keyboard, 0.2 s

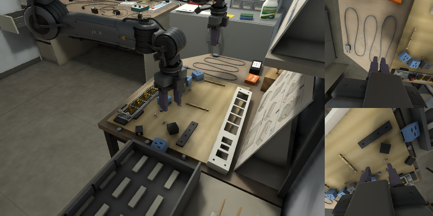R 16 439 570, 0 100 1, -79 1 -62, 48. L 227 388 954, 0 100 0, -51 0 -86, 10. Base. Camera 531, -2 63 78, 100 3 0

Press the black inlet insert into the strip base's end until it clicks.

R> d3 f4 s29 e12
